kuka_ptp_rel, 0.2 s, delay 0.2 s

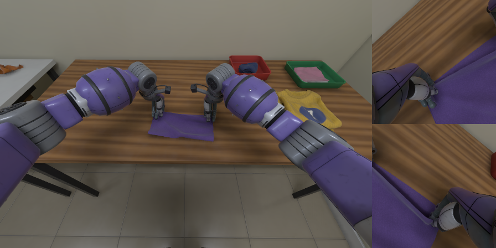R joints 81 19 -55 72 42 -87 43, 576 -93 21, -41 2 -91, 91 -5 -41, 0, tips 10 49 122, 22 48 125, 2 54 127, -13 47 122. L joints 93 27 -75 72 58 -72 38, 592 119 25, -34 5 -94, -93 12 35, 0, tips 21 -61 119, 21 -71 125, 5 -37 120, -12 -48 119. Torso joints 412. Base. Head 0 52. Camera 169 0 505, 62 0 -78, 0 -100 0

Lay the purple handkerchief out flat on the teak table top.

R: PTP_REL {A1 -1.70, A2 1.79, A3 -0.26, A4 4.66, A5 -3.13, A6 2.28, A7 2.42}
R: SET_thumb({thumb_x -3.3, thumb_y -20.4, thumb_z 16.0})
R: SET_index({index_x 2.6, index_y 15.3, index_z 8.8})
R: SET_middle({middle_x -0.2, middle_y 8.9, middle_z 3.8})
R: SET_ring({ring_x 0.0, ring_y 5.1, ring_z 0.1})
L: PTP_REL {A1 -0.95, A2 1.88, A3 -0.03, A4 3.87, A5 -3.54, A6 2.60, A7 2.79}
L: SET_thumb({thumb_x -3.1, thumb_y 21.1, thumb_z 14.6})
L: SET_index({index_x 0.0, index_y -6.1, index_z 4.0})
L: SET_middle({middle_x -1.0, middle_y -10.0, middle_z 3.2})
L: SET_ring({ring_x 0.0, ring_y -4.6, ring_z 0.1})
